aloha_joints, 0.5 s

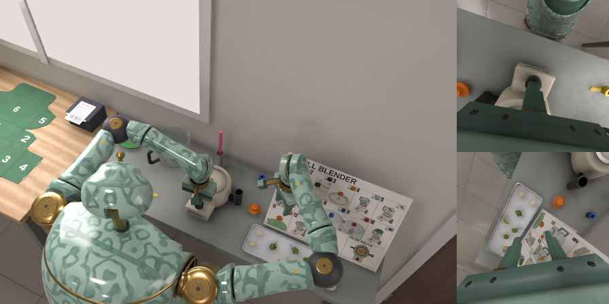R joints 136 64 -109 107 -114 120 -134, 463 -342 199, 0 0 -100, 71 70 0, 48. L joints 114 2 -102 96 130 -92 122, 420 -58 77, -2 0 -100, -7 100 0, 0. Torso joints 252. Base. Camera -243 -409 1318, 58 22 -78, 42 -91 5
[1.990, 0.040, -1.781, 1.668, 2.272, -1.612, 2.125, 0.00, 2.367, 1.114, -1.902, 1.864, -1.985, 2.099, -2.339, 0.43, 0.252, 0.000, 0.000, 0.000]

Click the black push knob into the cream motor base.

[1.960, 0.035, -1.797, 1.662, 2.237, -1.593, 2.119, 0.00, 2.365, 1.110, -1.903, 1.857, -1.985, 2.099, -2.343, 0.43, 0.251, 0.000, 0.000, 0.000]
